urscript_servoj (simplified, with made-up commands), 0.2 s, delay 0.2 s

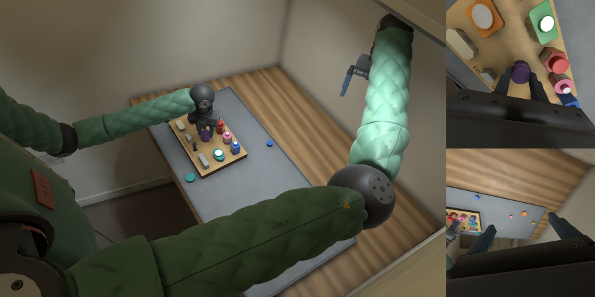R joints 73 15 -66 53 67 -110 13, 973 -127 367, -24 -12 -96, 35 -93 3, 110. L joints 10 23 -21 102 26 -102 64, 655 259 65, 1 0 -100, 64 -77 0, 37. Torso joints 940. Camera 233 -410 1085, 34 46 -82, 79 -61 -1
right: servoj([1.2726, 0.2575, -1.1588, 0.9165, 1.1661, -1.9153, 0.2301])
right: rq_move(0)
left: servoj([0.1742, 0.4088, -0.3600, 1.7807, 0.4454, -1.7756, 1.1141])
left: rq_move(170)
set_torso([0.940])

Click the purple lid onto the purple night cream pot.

right: servoj([1.2730, 0.2591, -1.1581, 0.9209, 1.1668, -1.9171, 0.2322])
left: servoj([0.1728, 0.4100, -0.3566, 1.7902, 0.4480, -1.7800, 1.1153])
left: rq_move(192)
